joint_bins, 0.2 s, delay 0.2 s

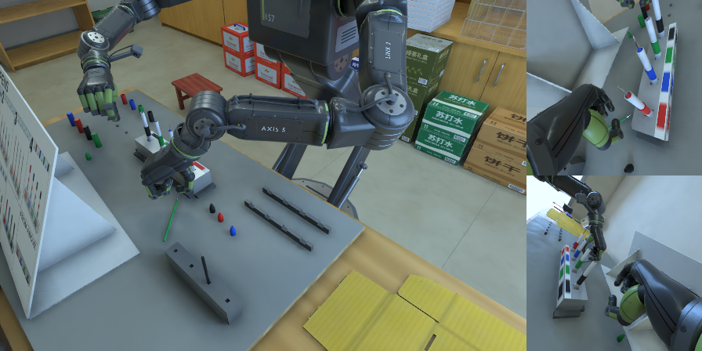R joints 64 54 -74 92 130 -31 -61, 544 -130 925, 23 47 -85, 39 76 52, 9, tips 18 30 106, 18 65 107, 6 43 74, -10 40 66, -22 39 60. L joints 63 35 -65 87 69 -60 -3, 562 106 863, -1 1 -100, -67 75 1, 7, tips 18 -31 106, 18 -63 108, 6 -43 74, -10 -40 66, -21 -39 60. Torso joints 392. Base. Camera 790 610 1361, -52 -54 -66, -70 72 -3

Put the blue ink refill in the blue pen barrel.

128 128 128 128 128 128 128 25 128 128 128 128 128 128 128 128 128 128 128 128 128 128 128 123 128 127 126 125 135 126 17 128 128 128 128 128 128 128 128 128 128 128 128 128 128 128 128 128 128 128
